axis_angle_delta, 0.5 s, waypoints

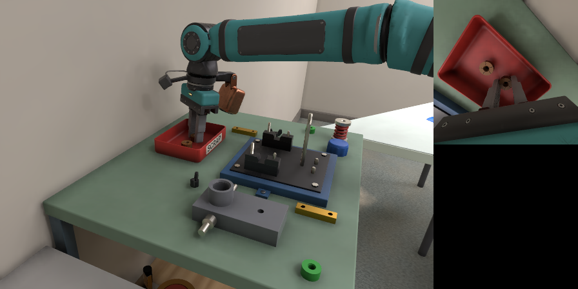R 961 75 868, 3 8 -100, 94 -34 0, 24. Camera 467 611 1190, 56 -71 -43, -77 -63 4

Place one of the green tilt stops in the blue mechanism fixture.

position: 0.0 0.0 0.0; rotation: -0.52 -0.86 0.03 0.3; gripper: 4.0
